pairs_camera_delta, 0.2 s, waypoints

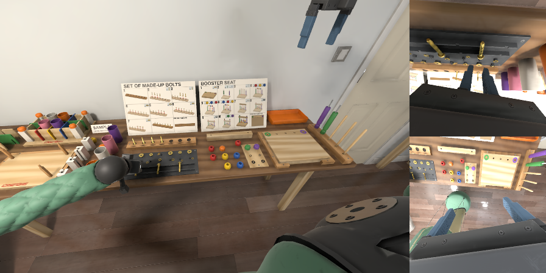R 333 -281 462, 0 75 66, 92 -26 30, 110. L -313 120 705, -8 7 99, -99 -11 -7, 22. Base. Camera 619, 0 -75 -66

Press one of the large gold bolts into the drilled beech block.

R: position x=+0 y=+0 z=+0 | L: position x=-4 y=+15 z=+3 rotation rx=+1.0 ry=-1.0 rz=-9.5 | base forward=+0 left=+0 turn_left=+0.0
